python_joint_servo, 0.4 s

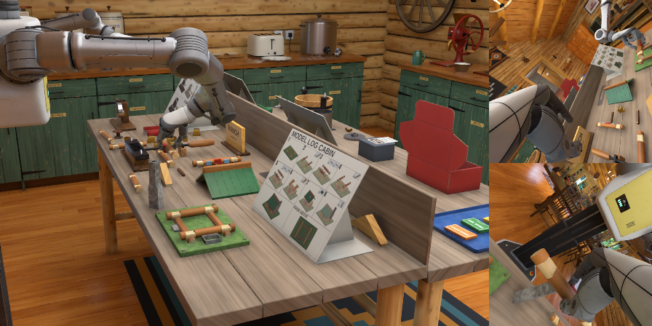R joints 87 34 -113 79 -26 72 22, 486 -5 215, -13 40 -91, -99 -2 14, 12, tips 15 32 134, 16 71 135, 7 48 69, -11 46 61. L joints -27 83 38 110 118 -51 -49, 501 562 405, 41 -7 -91, -63 69 -34, 21, tips 14 -25 134, 16 -77 135, 6 -47 81, -11 -44 71. Torso joints 851. Base. Camera 76 -1659 729, 36 88 -32, 93 -38 0
right.servo_j([1.522, 0.599, -1.971, 1.387, -0.445, 1.257, 0.391])
right.gripper.move(0.012)
right.move_thumb(0.015, 0.032, 0.134)
right.move_index(0.016, 0.071, 0.135)
right.move_middle(0.007, 0.048, 0.069)
right.move_ring(-0.011, 0.046, 0.061)
left.servo_j([-0.473, 1.444, 0.666, 1.912, 2.061, -0.890, -0.862])
left.gripper.move(0.021)
left.move_thumb(0.014, -0.025, 0.134)
left.move_index(0.016, -0.077, 0.135)
left.move_middle(0.006, -0.047, 0.081)
left.move_ring(-0.011, -0.044, 0.071)
torso.move(0.851)
base.move(0.000, 0.000, 0.000)

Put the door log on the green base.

right.servo_j([1.523, 0.597, -1.971, 1.387, -0.445, 1.257, 0.393])
right.gripper.move(0.000)
right.move_thumb(0.018, 0.040, 0.132)
right.move_index(0.017, 0.063, 0.133)
right.move_middle(0.007, 0.048, 0.068)
left.servo_j([-0.472, 1.442, 0.666, 1.908, 2.063, -0.893, -0.866])
left.move_middle(0.006, -0.047, 0.080)
left.move_ring(-0.011, -0.043, 0.071)
base.move(-0.009, -0.101, 0.000)
